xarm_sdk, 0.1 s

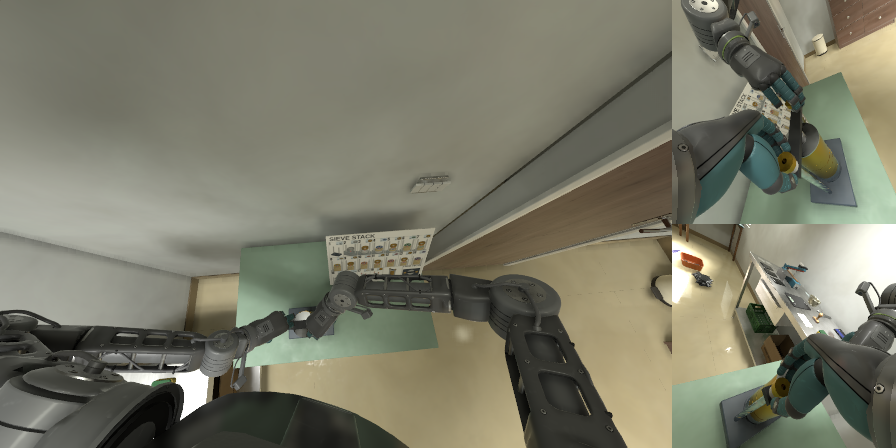R 169 44 1063, -2 2 -100, -87 50 2, 34, tips 15 23 124, 24 72 126, 7 72 125, -10 40 66. L 125 170 1062, 0 0 -100, -71 70 0, 34, tips 15 -22 124, 23 -71 126, 7 -72 126, -10 -40 66. Base. Head 14 69. Camera 214 14 1848, 35 9 -93, 25 -97 0
right.set_servo_cartesian([168.7, 43.7, 1063.0, 178.7, 0.4, -119.9])
right.set_gripper_position(301)
right.move_thumb(14.9, 22.6, 124.0)
right.move_index(24.1, 71.5, 125.7)
right.move_middle(6.7, 71.6, 124.9)
right.move_ring(-9.8, 40.0, 66.0)
left.set_servo_cartesian([125.1, 170.0, 1061.9, 179.8, 0.1, -134.7])
left.set_gripper_position(300)
left.move_thumb(15.2, -22.4, 124.4)
left.move_index(23.4, -70.9, 125.6)
left.move_middle(6.6, -71.7, 125.6)
left.move_ring(-9.8, -40.4, 65.9)
base.move(0.0, 0.0, 0.0)
head.move(14.2, 68.8)

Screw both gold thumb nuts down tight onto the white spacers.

right.set_servo_cartesian([168.1, 45.6, 1063.0, 178.5, 0.8, -93.9])
right.set_gripper_position(299)
right.move_thumb(14.8, 22.8, 124.0)
right.move_index(24.1, 71.6, 125.7)
right.move_middle(6.7, 71.7, 124.9)
right.move_ring(-9.8, 40.0, 66.1)
left.set_servo_cartesian([124.5, 168.7, 1061.9, 180.5, 0.2, -108.2])
left.set_gripper_position(307)
left.move_thumb(15.4, -22.9, 124.5)
left.move_index(23.4, -70.8, 125.6)
left.move_middle(6.6, -71.8, 125.6)
left.move_ring(-9.7, -40.5, 65.1)
base.move(0.0, 0.2, 0.0)
